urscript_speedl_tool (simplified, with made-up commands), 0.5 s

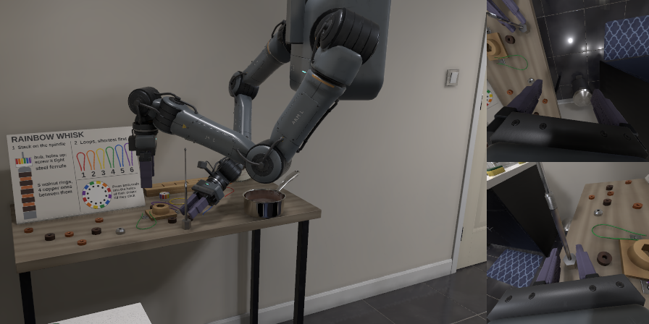R -166 562 1447, -60 48 -64, -73 0 69, 32. L -252 391 1258, 0 100 0, 12 0 -99, 94. Base. Camera 617, 0 26 96, 100 -2 0

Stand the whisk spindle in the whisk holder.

right: speedl(in_tool([0.009, 0.000, 0.019, 0.00, 0.00, 0.00]), a=5)
right: rq_move(168)
left: speedl(in_tool([0.000, 0.000, 0.000, 0.00, 0.00, 0.00]), a=5)
left: rq_move(0)
set_base([0.000, 0.000, 0.000])
